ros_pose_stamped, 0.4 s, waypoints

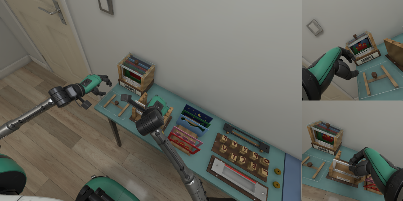R 530 44 176, 12 31 -94, 99 -7 10, 0, tips 15 41 124, 24 53 125, 6 54 125, -10 42 56, -22 41 51. L 527 291 130, 46 -13 -88, -89 -7 -46, 34, tips 15 -23 125, 24 -71 125, 6 -72 125, -10 -40 66, -21 -39 59. Base. Camera 243 -86 726, 50 22 -84, 52 -85 9
right_pose: {position: {x: 0.5304, y: 0.0443, z: 0.1760}, orientation: {x: -0.716, y: -0.678, z: -0.152, w: 0.073}}
right_gripper: {position: 0.0000}
right_thumb: {thumb_x: 0.0148, thumb_y: 0.0408, thumb_z: 0.1237}
right_index: {index_x: 0.0236, index_y: 0.0526, index_z: 0.1254}
right_middle: {middle_x: 0.0061, middle_y: 0.0537, middle_z: 0.1245}
right_ring: {ring_x: -0.0099, ring_y: 0.0420, ring_z: 0.0560}
right_little: {little_x: -0.0217, little_y: 0.0413, little_z: 0.0508}
left_pose: {position: {x: 0.5275, y: 0.2906, z: 0.1297}, orientation: {x: -0.698, y: 0.671, z: -0.218, w: 0.119}}
left_gripper: {position: 0.0338}
left_thumb: {thumb_x: 0.0151, thumb_y: -0.0226, thumb_z: 0.1249}
left_index: {index_x: 0.0238, index_y: -0.0711, index_z: 0.1251}
left_middle: {middle_x: 0.0060, middle_y: -0.0718, middle_z: 0.1249}
left_ring: {ring_x: -0.0098, ring_y: -0.0399, ring_z: 0.0663}
left_little: {little_x: -0.0210, little_y: -0.0395, little_z: 0.0592}
base: {forward: 0.0000, left: 0.0000, turn_left: 0.000}

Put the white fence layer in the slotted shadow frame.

right_pose: {position: {x: 0.5304, y: 0.0440, z: 0.1209}, orientation: {x: -0.716, y: -0.678, z: -0.152, w: 0.069}}
right_thumb: {thumb_x: 0.0171, thumb_y: 0.0583, thumb_z: 0.1164}
right_index: {index_x: 0.0212, index_y: 0.0428, index_z: 0.1214}
right_middle: {middle_x: 0.0061, middle_y: 0.0463, middle_z: 0.1207}
right_ring: {ring_x: -0.0102, ring_y: 0.0414, ring_z: 0.0564}
right_little: {little_x: -0.0213, little_y: 0.0413, little_z: 0.0507}
left_pose: {position: {x: 0.5275, y: 0.2905, z: 0.1298}, orientation: {x: -0.698, y: 0.671, z: -0.218, w: 0.119}}
left_thumb: {thumb_x: 0.0151, thumb_y: -0.0235, thumb_z: 0.1242}
left_middle: {middle_x: 0.0059, middle_y: -0.0719, middle_z: 0.1248}
left_ring: {ring_x: -0.0107, ring_y: -0.0400, ring_z: 0.0659}
left_little: {little_x: -0.0206, little_y: -0.0395, little_z: 0.0591}
base: {forward: 0.0000, left: 0.0001, turn_left: 0.000}
